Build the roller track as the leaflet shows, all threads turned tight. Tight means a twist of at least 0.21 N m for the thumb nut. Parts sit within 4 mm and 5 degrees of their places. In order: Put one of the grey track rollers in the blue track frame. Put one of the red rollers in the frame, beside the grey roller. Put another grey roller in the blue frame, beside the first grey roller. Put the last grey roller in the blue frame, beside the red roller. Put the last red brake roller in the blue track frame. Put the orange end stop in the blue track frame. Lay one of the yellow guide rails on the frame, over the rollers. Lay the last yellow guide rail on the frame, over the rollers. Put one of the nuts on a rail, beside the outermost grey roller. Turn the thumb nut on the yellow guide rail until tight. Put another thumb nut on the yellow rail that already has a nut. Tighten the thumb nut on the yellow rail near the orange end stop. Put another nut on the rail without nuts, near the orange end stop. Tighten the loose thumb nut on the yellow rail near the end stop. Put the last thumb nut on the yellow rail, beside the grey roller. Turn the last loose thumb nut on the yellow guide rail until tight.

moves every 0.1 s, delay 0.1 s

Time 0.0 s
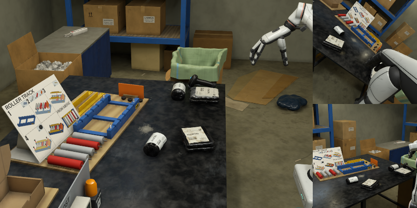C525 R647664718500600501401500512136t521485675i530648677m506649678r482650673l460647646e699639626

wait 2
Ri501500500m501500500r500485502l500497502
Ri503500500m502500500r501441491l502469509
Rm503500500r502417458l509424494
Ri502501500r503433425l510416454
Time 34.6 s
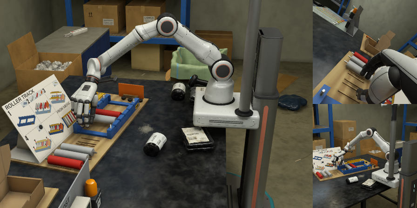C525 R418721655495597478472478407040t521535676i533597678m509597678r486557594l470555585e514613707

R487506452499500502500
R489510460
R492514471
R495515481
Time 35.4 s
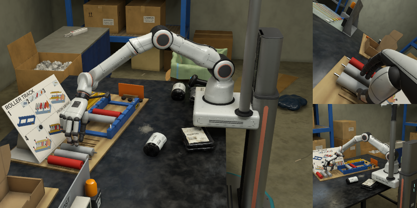C525 R410729630494597477472476407041t521535676i533597678m509597678r486557594l470555585e508625695

hold
R501499501500500501500
hold
hold
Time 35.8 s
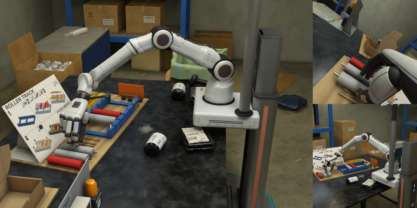C525 R410730630493597477472476407041t521535676i533597678m509597678r486557594l470555585e508625695

R500504501
R499510501499500500500
R499515501
R500517500
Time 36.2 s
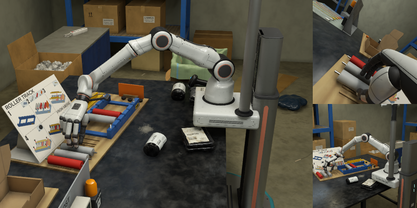C525 R410733630493597476472476407041t521535676i533597678m509597678r486557594l470555585e507626695

R501514500
R501508501
R501503501
hold
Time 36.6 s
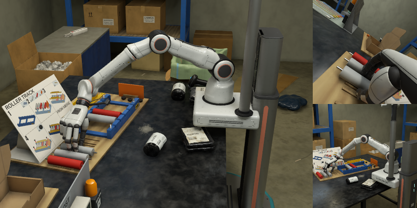C525 R409738629493597476472475407040t521536676i533597678m509597678r486557594l470555585e505630695

hold
hold
Rt500501501i500497500
Rt500507500i500492500
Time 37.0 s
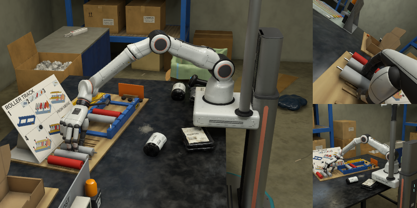C525 R409738629493597476472475407039t521536676i533597678m509597678r486557594l470555585e505630695

Rt500511500i500488500
Rt501503499i500498499m500499500
Rt501511496i499494497m500494498r500500497l500501497
Rt502521493i498490496m499490497r500500496l501500496
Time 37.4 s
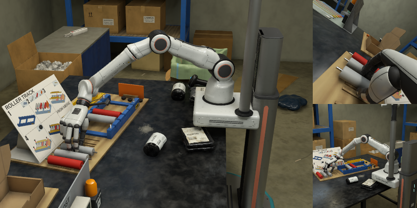C525 R409738629493597476472475407036t521538677i534595679m509596678r486557594l470555585e505630695

R501499501t503524493i498487496m499490496r500500496l501501496
R501494501m499490497r500500496l501501496
R501487502r500500496
R503479507m500490497r500501496l500501497
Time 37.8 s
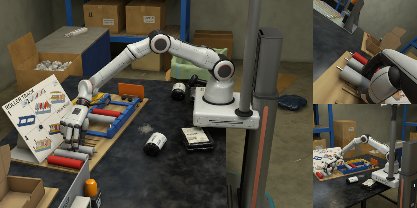C525 R410738630493597476472475407033t521540676i534594678m508595677r486557588l470557579e505630695

R505475515r500501496l500501497
R508473529501500500500
R512475541503500499500r499501496l500501497
R514478547504500498500
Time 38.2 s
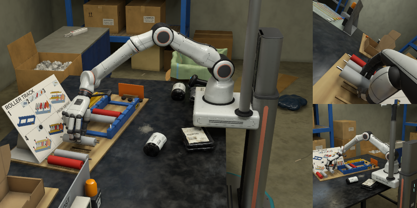C525 R412728639493597478472476407033t521540676i534594678m509594677r486558584l470558576e509622698

R515480549505500498500
R514481550506499497500r500502498l500501498
R514481550506499497500
R514482548505500497500
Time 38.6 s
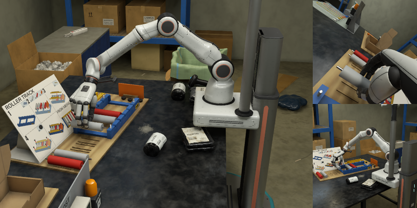C525 R418720660495599485472484405033t521540676i534594678m509594677r486559580l469559573e515612706

R514485546505500497500r499502499
R512493541505500498500
R510504534504500498500
R507516520503499498500
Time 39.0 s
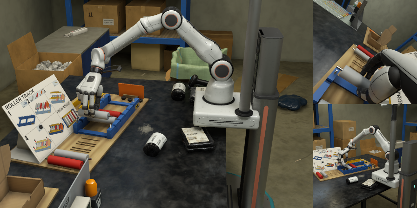C525 R423716679497600491471490405033t521540676i534594678m509594677r485561579l469560572e520606713

R503523510
R502520504
R502513502
R501505500
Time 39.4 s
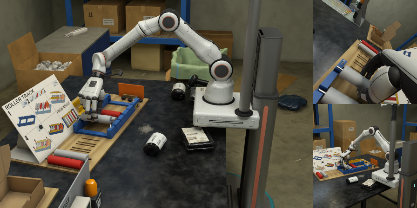C525 R424725683498600492472492404033t521540676i534594678m509594677r485561579l469560572e518609715

hold
hold
hold
R501502501501501500500
R502507501
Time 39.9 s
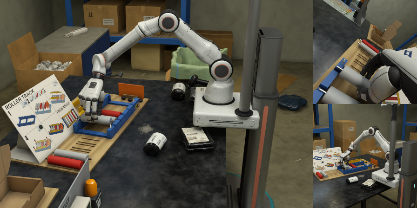C525 R424726683498600493472493404033t521540676i534594678m509594677r485561579l469560572e517609715

R502512500
R501513501
R501510501
R501506501
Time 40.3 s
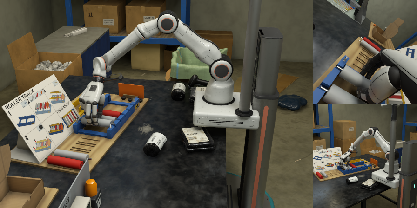C525 R424731683499600494471493405033t521540676i534594678m509595677r485561579l469560572e516611715

hold
hold
hold
R501499501t501511497i499493498m500495498
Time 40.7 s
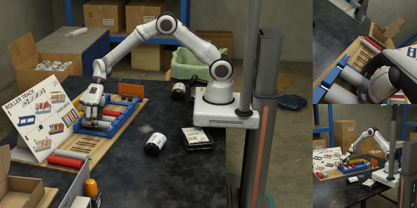C525 R424733683498600494471493405033t521540676i534595678m509595677r485561579l469560572e515612715

Rt500499500i500499500m500499500
Ri500501500m500501500
Rt500499500i500502500m500501500
R501495502m500501500
R501490501
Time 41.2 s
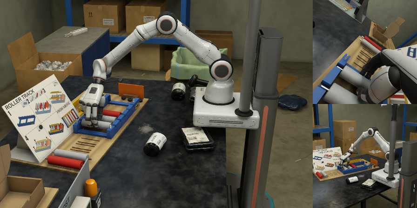C525 R424733683498600494471493405037t521538676i534597678m509597678r485561579l469560572e515612715

R500482498
R499474492t500498500r500499502l500499502
R496474481499500500500r500500505l501496504
R492484467498500501500r500498505l500498506
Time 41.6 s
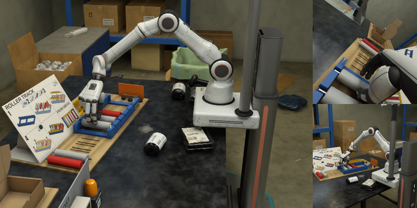C525 R424726682498600493471493405038t521538676i534597678m509597678r485561580l469559573e517609714

R489496457497500501500r500497509l502497506
R487502451496499502500t500499501l501499507
R486505449495500502500r500501505l501499506
R486505448494500502500r500500503l501500503
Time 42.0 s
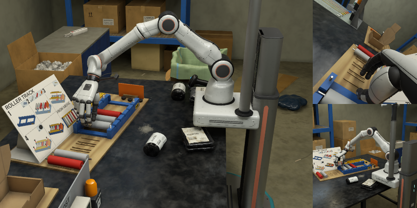C525 R419723664497599490471489405040t521536676i534597678m509597678r486557590l470555581e515611708

R486505449494500503500r500500502l501500502
R486505449494500503500
R487505449495500502500r500499501
R487506451495500503500r500499501
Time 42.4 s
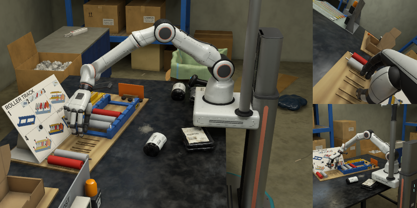C525 R412725641496598482472482406040t521536677i534597678m509597678r486558593l470555585e510619699

R488505456495501503500
R490505464
R493504474
R496504485
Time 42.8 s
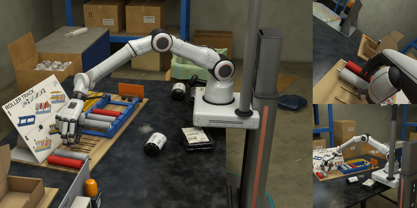C525 R407728621494597478472477407040t521536677i534597678m509597678r486557594l470555585e506629691

R498502492
R500500498499500501500
hold
hold
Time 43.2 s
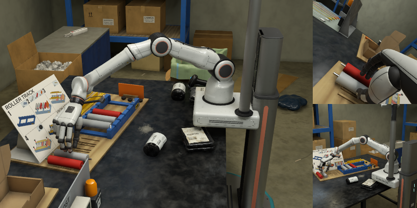C525 R406729616493597477472476407040t521536677i534597678m509597678r486557594l470555585e505632689

hold
R500504501
R500509501
R500516501
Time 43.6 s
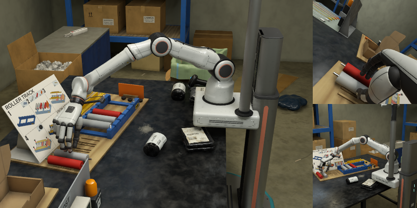C525 R406730616493597477472476407040t521536677i534597678m509597678r486557594l470555585e505632689

R501518501
R501515501
R501508501
R501502501
